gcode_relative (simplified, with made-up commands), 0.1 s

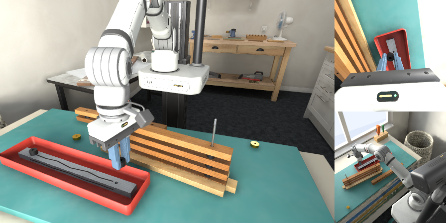R 744 146 116, 1 0 -100, 98 -22 1, 20. Base. Camera 1041 370 429, -84 -30 -45, -34 94 1

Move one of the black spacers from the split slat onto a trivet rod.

G91 G1 X-8.6 Y16.6 Z13.2 A-0.2 B0.1 C1.3 S0.3
